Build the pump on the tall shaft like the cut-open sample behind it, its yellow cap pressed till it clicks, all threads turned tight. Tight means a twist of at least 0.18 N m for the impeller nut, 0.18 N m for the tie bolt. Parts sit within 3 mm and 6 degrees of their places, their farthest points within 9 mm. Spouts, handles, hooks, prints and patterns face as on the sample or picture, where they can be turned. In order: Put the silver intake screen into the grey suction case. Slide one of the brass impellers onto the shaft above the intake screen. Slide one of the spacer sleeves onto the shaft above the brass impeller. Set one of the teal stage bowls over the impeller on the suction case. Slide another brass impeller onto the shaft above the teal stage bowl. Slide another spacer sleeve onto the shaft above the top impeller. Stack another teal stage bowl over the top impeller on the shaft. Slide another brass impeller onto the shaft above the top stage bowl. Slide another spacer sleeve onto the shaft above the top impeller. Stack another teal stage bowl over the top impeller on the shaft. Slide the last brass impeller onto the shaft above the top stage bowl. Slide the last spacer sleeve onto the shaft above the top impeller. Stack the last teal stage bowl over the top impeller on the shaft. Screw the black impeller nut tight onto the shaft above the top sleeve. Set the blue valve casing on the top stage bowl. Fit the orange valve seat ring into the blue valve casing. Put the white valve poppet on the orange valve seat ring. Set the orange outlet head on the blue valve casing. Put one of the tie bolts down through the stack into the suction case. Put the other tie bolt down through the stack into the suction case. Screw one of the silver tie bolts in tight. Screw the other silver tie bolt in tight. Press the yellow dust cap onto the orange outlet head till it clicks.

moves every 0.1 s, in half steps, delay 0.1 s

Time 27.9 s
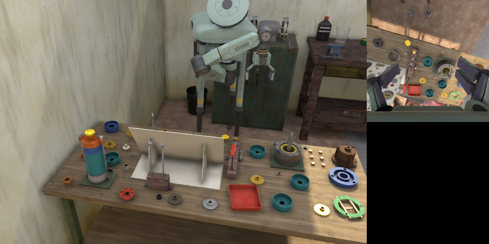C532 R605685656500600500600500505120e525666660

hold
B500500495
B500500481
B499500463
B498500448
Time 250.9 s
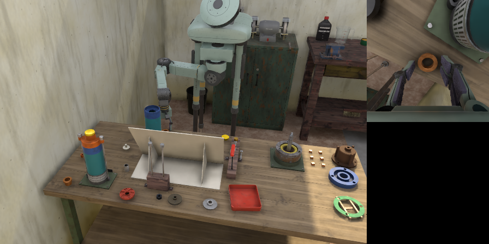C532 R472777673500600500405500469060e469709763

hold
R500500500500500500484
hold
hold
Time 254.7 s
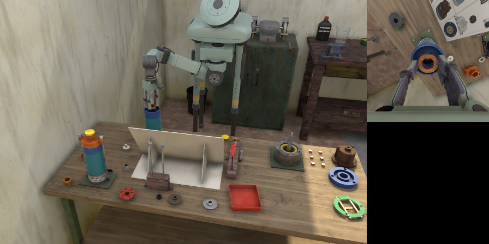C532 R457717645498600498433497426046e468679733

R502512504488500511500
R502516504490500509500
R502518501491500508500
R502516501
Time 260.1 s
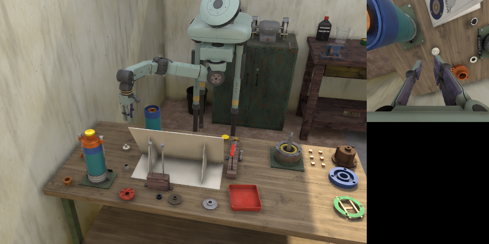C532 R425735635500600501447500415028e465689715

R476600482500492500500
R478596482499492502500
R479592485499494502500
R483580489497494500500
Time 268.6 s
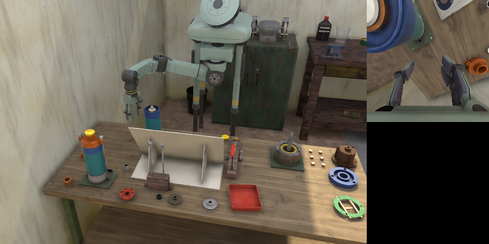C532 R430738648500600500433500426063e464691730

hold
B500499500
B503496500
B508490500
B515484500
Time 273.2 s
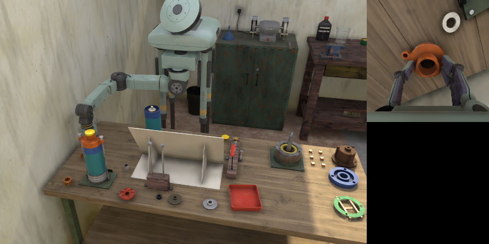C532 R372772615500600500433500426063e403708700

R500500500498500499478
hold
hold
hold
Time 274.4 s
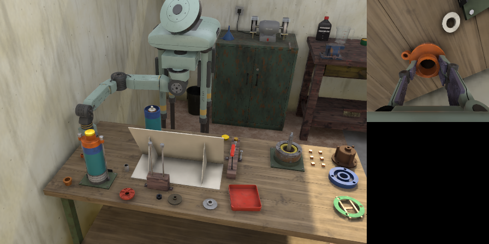C532 R371772615500600500433500426048e403708700

hold
R506470502500504500500
R515440504500508500500
R534414510500510500500
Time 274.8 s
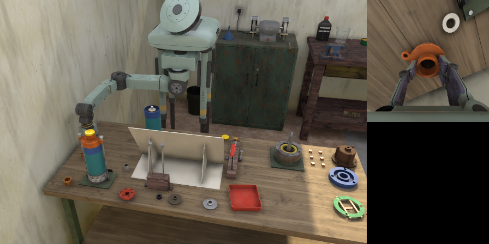C532 R372769615500600500432500427048e403707700

R553404518500514500500
R563404521500516500500
R567408522501516498500
R570412522501518498500
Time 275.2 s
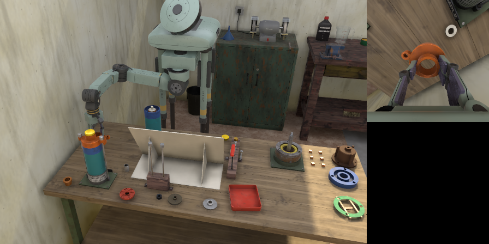C532 R384749619499600500424500435048e405697706

R572414523500520500500
R572414526500522500500
R572416523501520498500
R576414524501522498500
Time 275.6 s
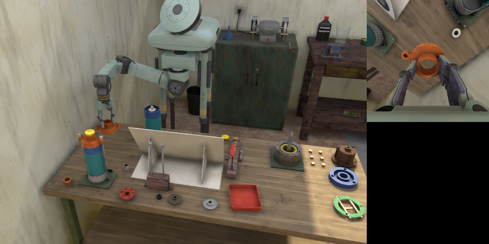C532 R399732625499600500415500447048e408686713

R576416524498522499500
R575420526498520499500
R578422525501520498500e518468513
R585424526501522498500e507486504
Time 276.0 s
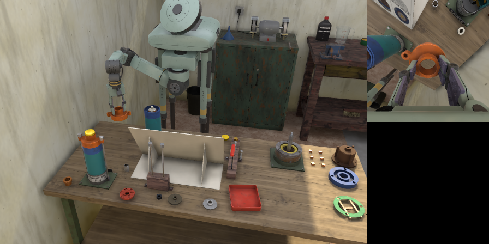C532 R415714630500600500408500461048e414676718

R588432529501522498500e500498500
R592446530500520500500e500498500
R597464531498518499500e505494504
R602486533500516497500e503496505
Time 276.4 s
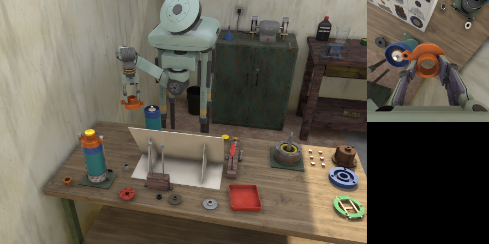C532 R435702637499600500403499475048e415674719

R600508533501516498500e503496505
R584520528501512498500e500500503
R565522522500510497500e499504502
R537514512
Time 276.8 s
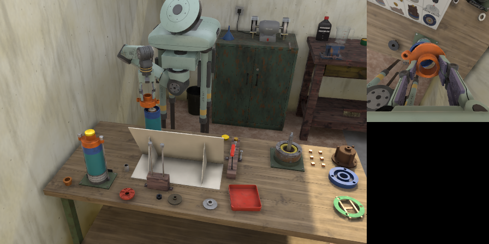C532 R454704644499600500401499485048e416673720

R513502503
hold
hold
hold
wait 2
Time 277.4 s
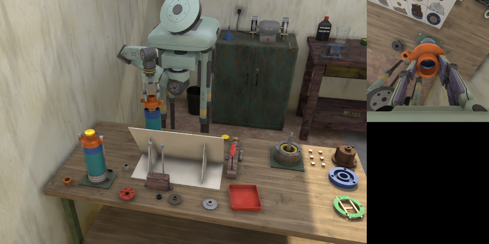C532 R457706645500600500401500487048e415673720

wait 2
R500508500
R500522500500502500500
R500528500
R500522500
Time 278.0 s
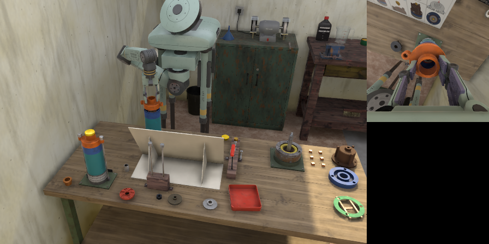C532 R457709645500600500401500488048e415674720

R500516500
R499512502
hold
R502500501
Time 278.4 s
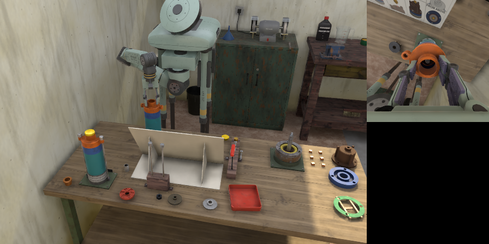C532 R457713645500600500401500488048e414676721

hold
hold
R500502500500500500512
hold
hold
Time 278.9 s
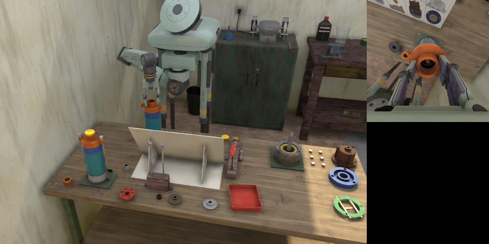C532 R457713645500600500401500488053e414676721

hold
hold
hold
R500482500498498499500
R500464500496496499500
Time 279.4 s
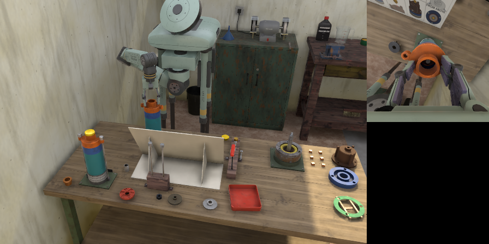C532 R457714645500600500401500488060e414676721

R501458498493492499500
R502460491488490498500
R501470467486488498500
R502478444484484497472
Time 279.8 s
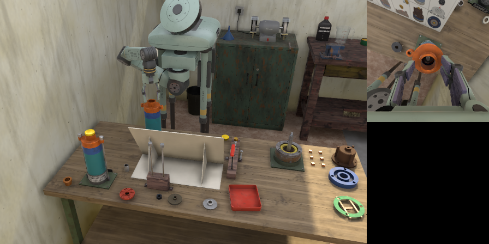C532 R457705644501600494401500483060e414676721

R503482424483482496500
R501484418481482495500
R500486412480482493500
R500488406478482492500
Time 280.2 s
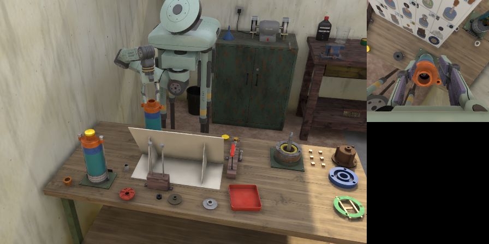C532 R458700627507598480405500469045e410678707

R501490402478480492500
R501488399478480492500
R502490400476480491500
R502490400478480489500
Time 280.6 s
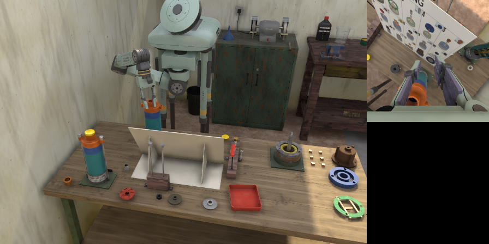C532 R459698608516594469410501456032e408682696

R501492399478480489500
R502494398479480488500
R502496403481480489500
R501498405481480489500
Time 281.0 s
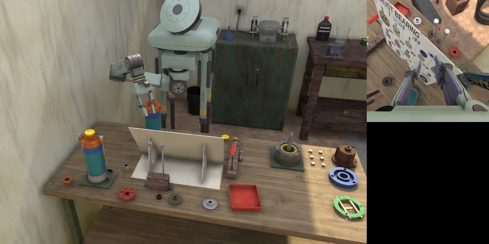C532 R460696586529586459418501443032e407689682

R501504408482482487500
R503512412485484487500
R503520422486484488500
R503526430488486490500
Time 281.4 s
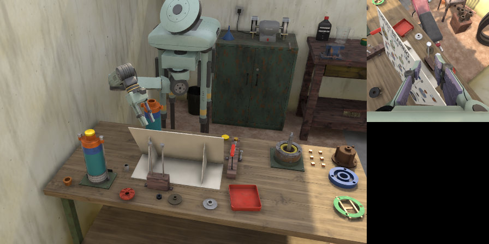C532 R460697566543578455427501431032e409697667

R505532444489488491500
R505534457492492494500
R502522478495496496500
hold
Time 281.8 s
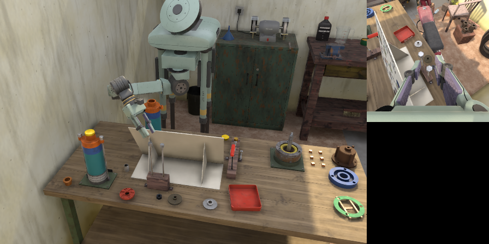C532 R462704554553571454434500425032e411705658

hold
hold
hold
R497516500500502500500
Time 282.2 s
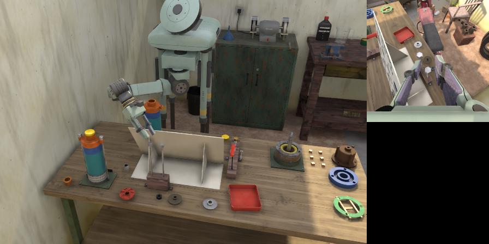C532 R462704553554571454435500424032e411706658

R497532500500504500500
R499542502500504500500
R500542500
R500532500
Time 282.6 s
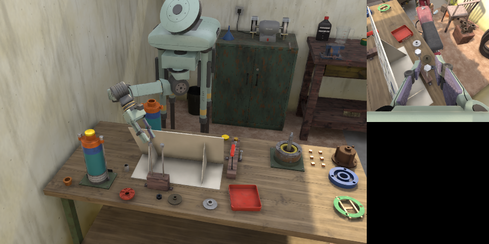C532 R461710553553571452433500426032e410709660

R500520500
R500510500
hold
hold
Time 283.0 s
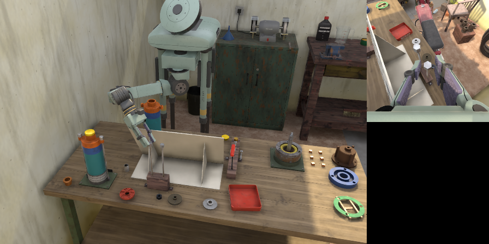C532 R462715553552570452433500426032e410712661

R500500500500500500476
hold
hold
hold
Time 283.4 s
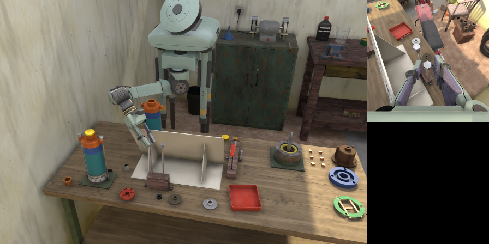C532 R461715553552571452433500426020e410712661

hold
hold
hold
hold
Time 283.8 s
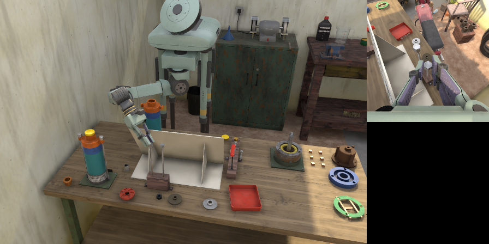C532 R461715553552571452433500426018e410712661

hold
hold
R500470500500498500500
R500438500
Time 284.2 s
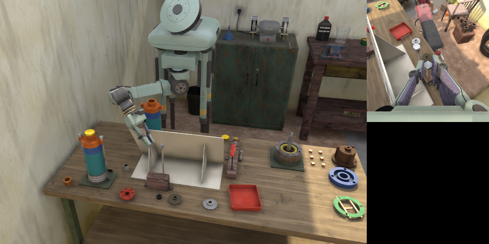C532 R461715553552571452433500426017e410712661

R500410500500496500500
R500394503498494499500
R500390513497492497500
R499388523495490496500
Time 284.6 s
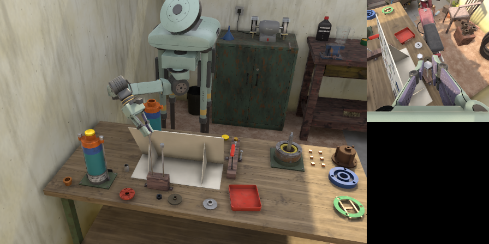C532 R461695553555570455436501423017e413698656

R498392524494490495500
R496390523494490492500
R496390520492488491500
R495388519491488490500
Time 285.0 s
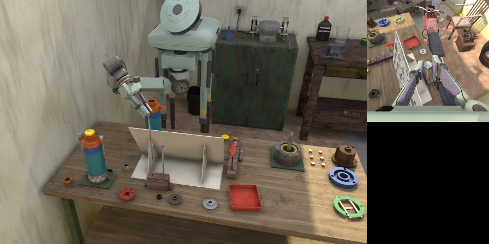C532 R461674558560567457441500419017e415690654

R497390519492488488500
R498390522492488488500
R500398528492486491500
R499406538494484492500
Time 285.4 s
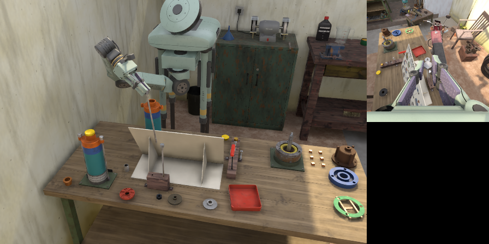C532 R460650562570559460450500414017e422678650

R504428555495484493500
R510452573498482496500
R510478591500480500500
R514496602502478504500
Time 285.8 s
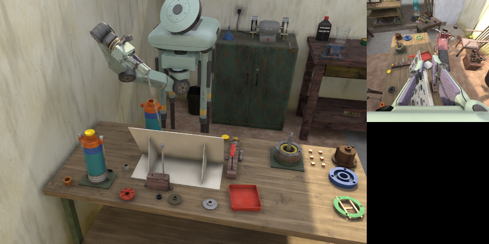C532 R461634574577555467461500408017e426670650

R514510608502478507500
R515518611504476508500
R514524608502476510500
R516528609502476510500e470526543
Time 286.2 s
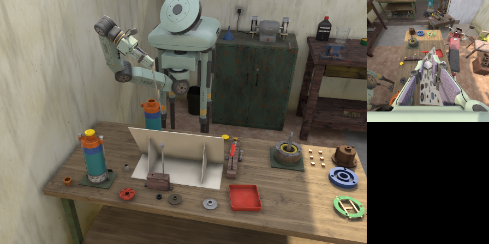C532 R463635597578559481476500403017e419675658

R516530609502478510500e470516561
R516530609504478511500e475512565
R513532607501480511500
R514532602501482511500
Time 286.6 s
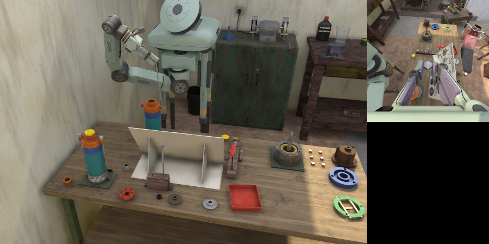C532 R467642624575566496494500400017e411680673

R511528590501484508500
R509520570501488506500
R505512538
R501506514502498501500
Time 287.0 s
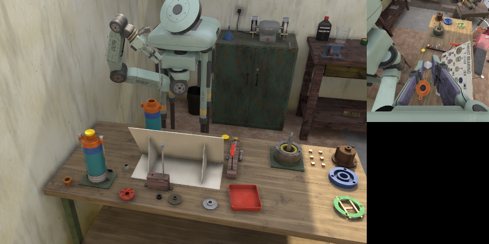C532 R469647640571570502504499400017e409684678

hold
hold
R498508499500500497500
R498516499501500496500
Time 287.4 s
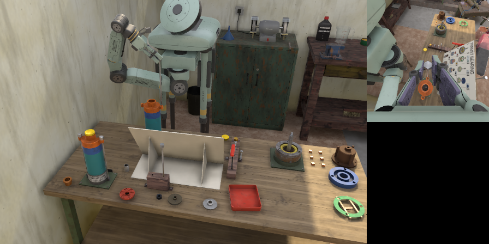C532 R469648642571571503505500400017e409684678

R498518499
R500516500
R500508500
hold
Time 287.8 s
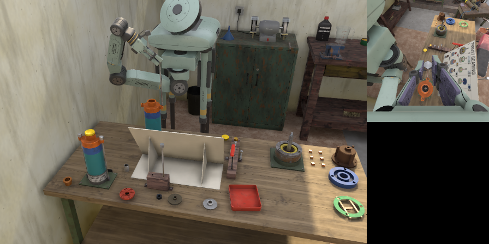C532 R469651642572569503505500400017e407688679

hold
R501508498
R501506498
R501494498
